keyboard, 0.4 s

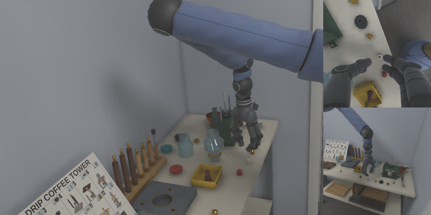R 257 751 1347, 1 100 0, 61 0 -80, 28, tips 0 -26 177, 15 25 178, -15 24 178. Base. Camera 1620, -5 37 93, 99 13 0

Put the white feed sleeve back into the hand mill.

> d1 f13 s3
